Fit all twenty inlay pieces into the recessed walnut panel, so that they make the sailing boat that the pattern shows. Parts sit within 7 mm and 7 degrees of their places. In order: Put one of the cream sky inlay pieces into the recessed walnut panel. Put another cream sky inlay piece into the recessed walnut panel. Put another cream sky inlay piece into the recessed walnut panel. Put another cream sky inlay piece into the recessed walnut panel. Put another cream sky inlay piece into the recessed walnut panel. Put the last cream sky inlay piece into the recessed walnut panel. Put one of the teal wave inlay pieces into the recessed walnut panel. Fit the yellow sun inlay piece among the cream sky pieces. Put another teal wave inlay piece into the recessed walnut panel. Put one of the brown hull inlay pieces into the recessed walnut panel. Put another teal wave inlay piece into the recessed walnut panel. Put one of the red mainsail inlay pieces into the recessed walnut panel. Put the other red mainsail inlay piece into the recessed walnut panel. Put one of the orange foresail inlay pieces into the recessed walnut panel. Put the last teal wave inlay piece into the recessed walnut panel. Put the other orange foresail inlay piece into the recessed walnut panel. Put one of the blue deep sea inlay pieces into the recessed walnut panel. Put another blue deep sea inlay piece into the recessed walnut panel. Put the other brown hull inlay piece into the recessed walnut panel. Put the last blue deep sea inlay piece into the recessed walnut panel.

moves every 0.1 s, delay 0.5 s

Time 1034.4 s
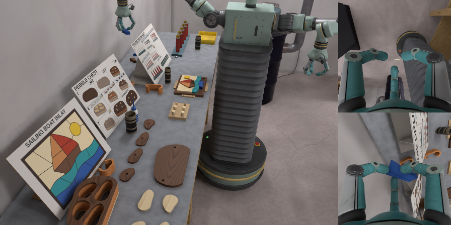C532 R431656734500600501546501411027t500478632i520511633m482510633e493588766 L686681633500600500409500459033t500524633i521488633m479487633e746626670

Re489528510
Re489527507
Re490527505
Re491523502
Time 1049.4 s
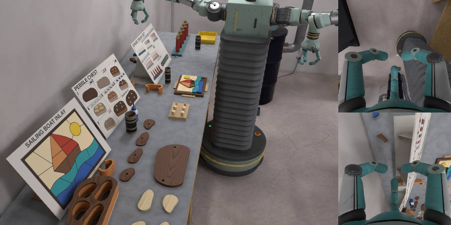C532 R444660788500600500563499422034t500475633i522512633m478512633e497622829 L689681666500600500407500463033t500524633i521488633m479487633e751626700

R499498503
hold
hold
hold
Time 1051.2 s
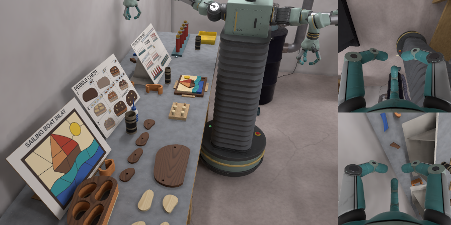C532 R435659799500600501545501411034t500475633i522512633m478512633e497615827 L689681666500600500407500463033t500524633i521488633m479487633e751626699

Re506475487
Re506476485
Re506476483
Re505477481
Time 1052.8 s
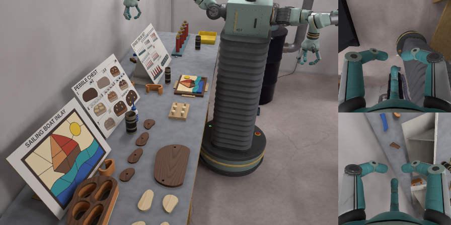C532 R435659799500600500545500411034t500475633i522512633m478512633e503591813 L689681666500600500407500463033t500524633i521488633m479487633e751626700

R497544502
R498545502
R500545501
R501544501
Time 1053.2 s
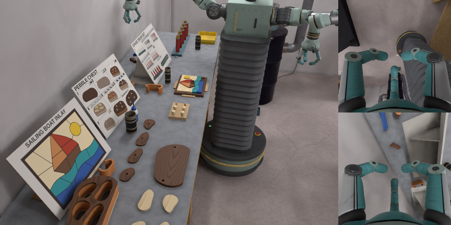C532 R434668799500600500545500411034t500475633i522512633m478512633e501595814 L689681666500600500407500463033t500524633i521488633m479487633e751626700

R502544500
R501544501
R501545501
R501545501
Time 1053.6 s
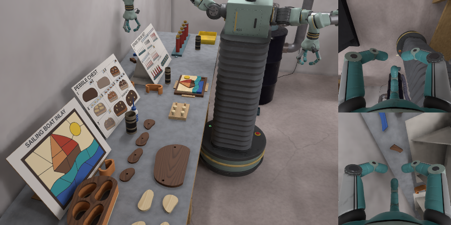C532 R432685799500600500545500411034t500475633i522512633m478512633e497603816 L689681666500600500407500463033t500524633i521488633m479487633e751626700

R501545500
R501544500
R502540501
R502534501
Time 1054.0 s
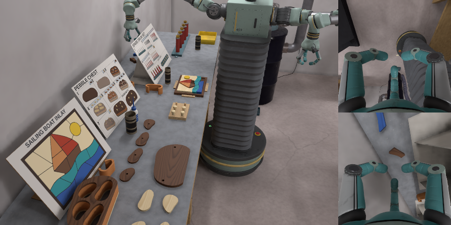C532 R432701799500600500545500410034t500475633i522512633m478512633e494612816 L689681666500600500407500463033t500524633i521488633m479487633e751626700

R502525501
R501516501
hold
R501501501
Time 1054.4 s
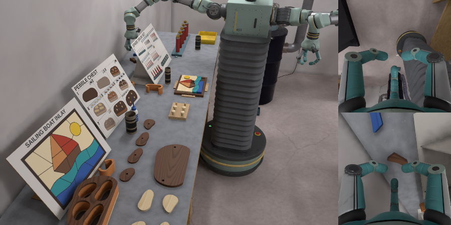C532 R432718799500600500545500411034t500475633i522512633m478512633e490621815 L689681666500600500407500463033t500524633i521488633m479487633e751626700

hold
hold
R501501501
R501504500
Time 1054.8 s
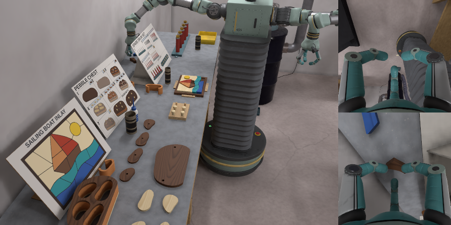C532 R432725799500600500545500410034t500475633i522512633m478512633e489626813 L689681666500600500407500463033t500524633i521488633m479487633e751626700

R501507500500501500500
R501510500
R501511501
R501510501
R501507501
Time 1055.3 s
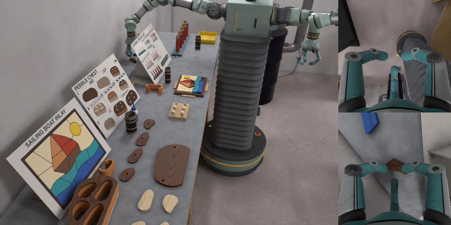C532 R432726799500600500545500410034t500475633i522512633m478512633e488627813 L689681666500600500407500463033t500524633i521488633m479487633e751626700

R501505500
hold
hold
hold
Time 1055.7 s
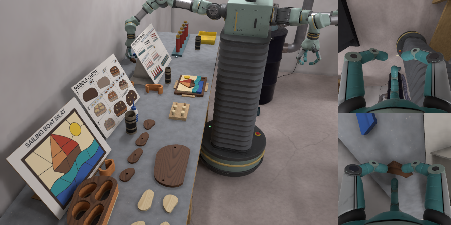C532 R432731799500600500544500410034t500475633i522512633m478512633e488630812 L689681666500600500407500463033t500524633i521488633m479487633e751626700

Rt500505500i496498500m504498500
Rt500506500i495498500m505498500
Ri495498500m505497500
Rt500503500i495497500m505497500
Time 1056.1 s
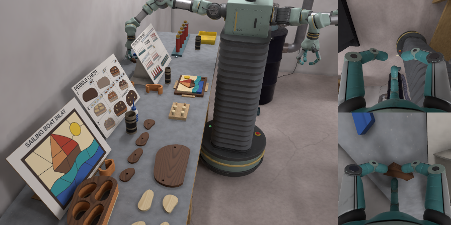C532 R432732799500600500544500410034t500475633i522512633m478512633e487631812 L689681666500600500407500463033t500524633i521488633m479487633e751626700

Rt500501500i499500499m501500499
Rt500500498i497498497m503498497
R502498501t500500498
R502491501
R501481501i497500499m503499499
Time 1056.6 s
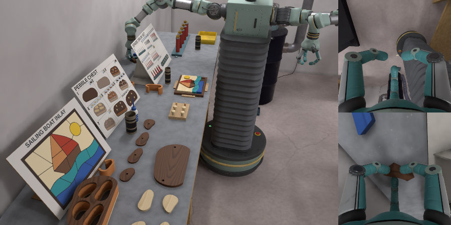C532 R432732799500600500544500410024t500481633i518510634m483510634e487631812 L689681666500600500407500463033t500524633i521488633m479487633e751626700

R501463501
R502448501t500501500e510469511
R504434501
R506427500
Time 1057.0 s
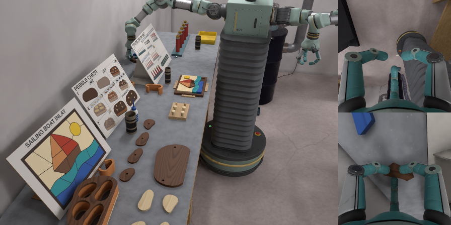C532 R432732799500600500544500410024t500480632i518509632m482509632e487630812 L689681666500600500407500463033t500524633i521488633m479487633e751626700

R507424500
R507424499m504499498
R507424499
R506424499
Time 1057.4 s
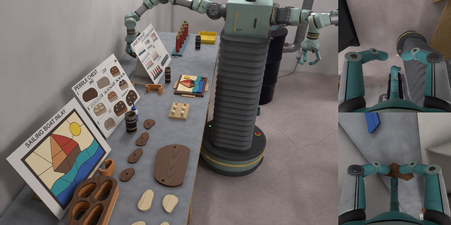C532 R433716799500600500544500410024t500480632i517509633m482509633e491620816 L689681666500600500407500463033t500524633i521488633m479487633e751626700

R507426500
R510430499
R517442498
R521455497
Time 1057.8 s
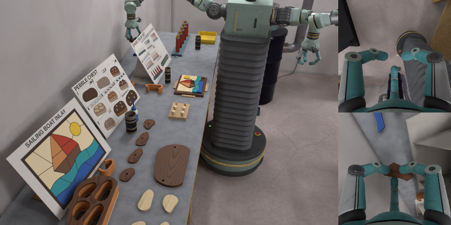C532 R435689799499600500544500410024t500480632i517509633m482509633e498603817 L689681666500600500407500463033t500524633i521488633m479487633e751626699

R520471497
R515482498e511489503
R509491499
hold
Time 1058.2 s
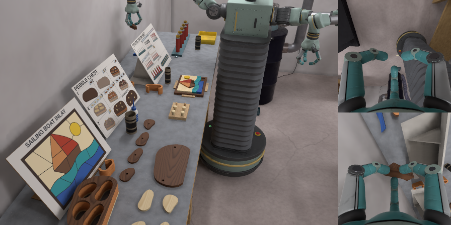C532 R439662798499600500544500410024t500480632i518509633m482510633e505590815 L689681666500600500407500463033t500524633i521488633m479487633e751626699

hold
hold
Ri496499498
hold
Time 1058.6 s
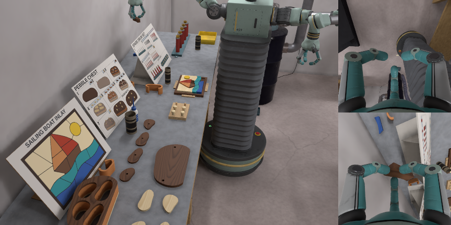C532 R444656797500600500544500410024t500480632i518509633m482510633e510585816 L689681666500600500407500463033t500524633i521488633m479487633e751626700

Re497508509
Re495516518
Re493523523
Re492526522
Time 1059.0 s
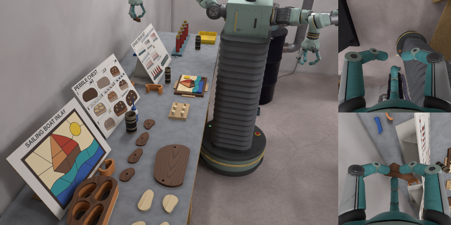C532 R444656797500600500544500410024t500480632i517509633m482509633e510584816 L689681666500600500407500463033t500524633i521488633m479487633e751626700

Re492527519
Re491527517
R501499500e490528514
Re490528512
Re490528509
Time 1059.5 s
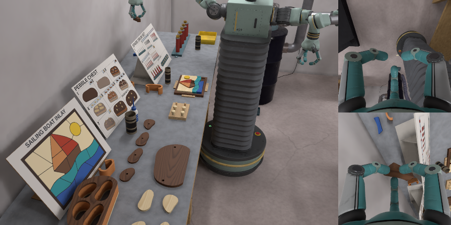C532 R444656797500600500544500410024t500480632i517509633m482509633e509591824 L689681666500600500407500463033t500524633i521488633m479487633e751626700

Re490529508
Re491525505
hold
hold
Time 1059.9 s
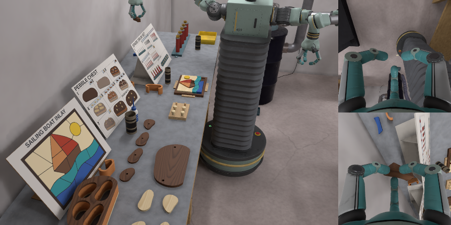C532 R444656797500600500544500410024t500480632i517509633m482509633e506601830 L689681666500600500407500463033t500524633i521488633m479487633e751626699

hold
hold
R506499496500496500500
R512500489500491500500i496500498
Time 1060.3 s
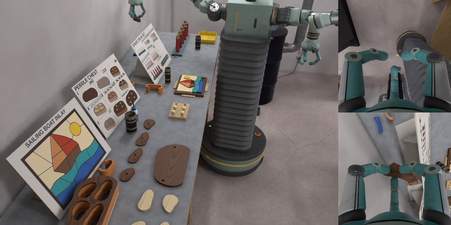C532 R443656797500600499544500410024t500480632i517509633m482509633e503610832 L689681666500600500407500463033t500524633i521488633m479487633e751626699

R524502478500483500500
R534503467500475500500
R542504459500469500500e499506503
R546505454500465500500
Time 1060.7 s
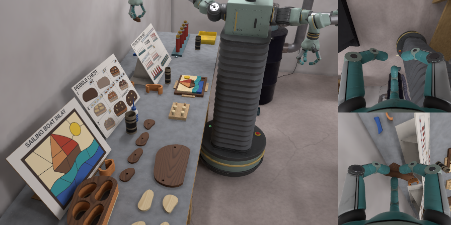C532 R444656796500600500546500411024t500480632i517509633m482509633e503610832 L689681666500600500407500463033t500524633i521488633m479487633e751626699

R548506452500464500500
R548510452500464500500
R547518454499465500500
R545528456499466499500
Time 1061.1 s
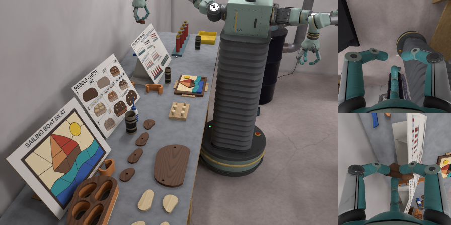C532 R454658786500600500567500426024t500480632i517509633m482510633e504611834 L689681666500600500407500463033t500524633i521488633m479487633e751626699

R544534457499467499500
R543537458500468499500e476529472
R542538458500468500500
R542539458499468500500
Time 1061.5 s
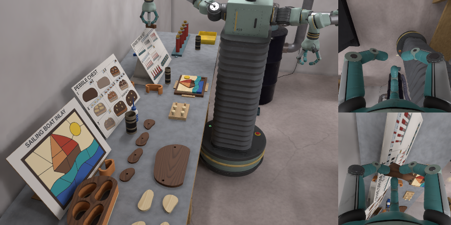C532 R471662768499600501593501463024t500480632i517509633m482510633e501614831 L689681666500600500407500463033t500524633i521488633m479487633e751626699

R542538458499468499500
R543538458500468499500
R543538458500468500500
R543539458499468500500
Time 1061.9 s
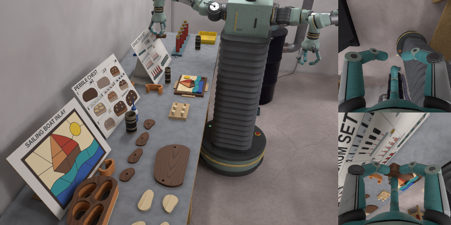C532 R486675752499600501600501503024t500480632i517509633m482509633e493623822 L689681666500600500407500463033t500524633i521488633m479487633e751626700

R542539458499468500500
R542539458500468500500
R543538458500468500500
R543537458499468500500
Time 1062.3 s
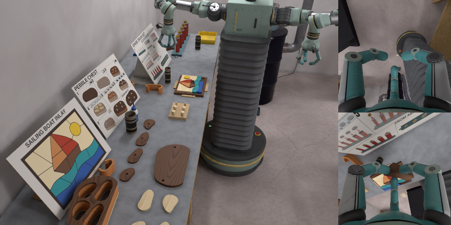C532 R501690737500600501591500543024t500480632i517509633m482509633e485638804 L689681666500600500407500463033t500524633i521488633m479487633e751626700

R542536459499469500500
R539535462499470500500
R534531467500474500500
R527525474500479500500
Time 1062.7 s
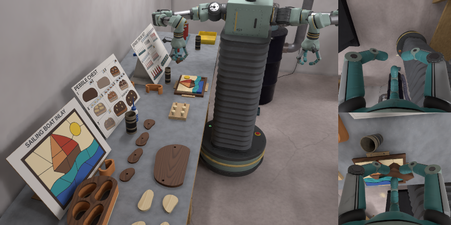C532 R518706719500600500563500578024t500480632i517509633m482509633e484658782 L689681666500600500407500463033t500524633i521488633m479487633e751626700

R519517482499486500500
R512510489499491500500
R506504495
R502501499499498500500
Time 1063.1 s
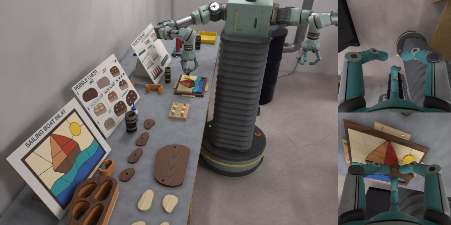C532 R530717707500600500534500594024t500480632i517509633m482509633e489670762 L689681666500600500407500463033t500524633i521488633m479487633e751626700

hold
hold
hold
hold
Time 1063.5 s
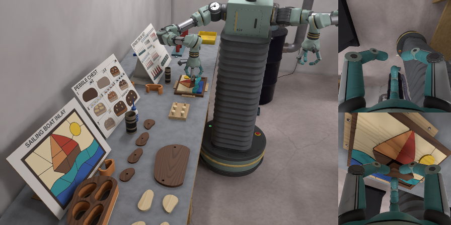C532 R536722701500600500521500598024t500480632i517509633m482509633e492673755 L689681666500600500407500463033t500524633i521488633m479487633e751626700

hold
R499499502
R498499502
hold
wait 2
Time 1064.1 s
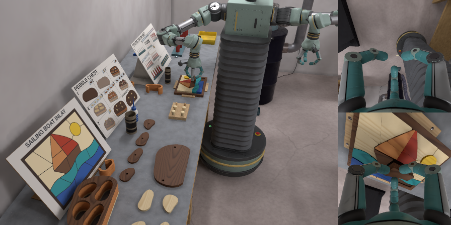C532 R536723701500600499520501598024t500480632i517509633m482509633e492673756 L689681666500600500407500463033t500524633i521488633m479487633e751626700

R499500501501501499500
R499502501502501497500m504498497
R499503501502501497500
R499504501
R500504501
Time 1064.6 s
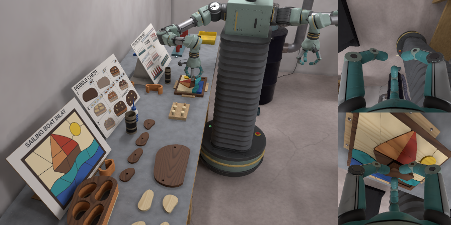C532 R535723701500600499520501598024t500480632i517509633m482509633e492673756 L689681666500600500407500463033t500524633i521488633m479487633e751626700

R500505501
R500504501
R498502501 L500499501
hold
